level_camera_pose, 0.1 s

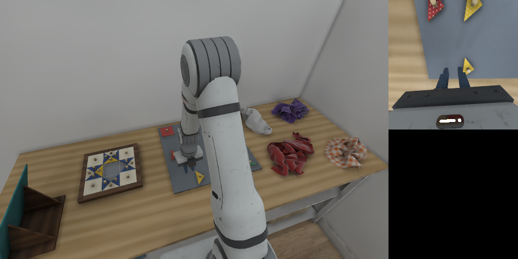R -23 706 489, 0 100 0, 93 0 37, 22. Base. Camera 1577, 0 68 73, 100 0 0
R494677372500600500593500537022 B500500500

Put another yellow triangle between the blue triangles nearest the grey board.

R504679372500600500593500537022
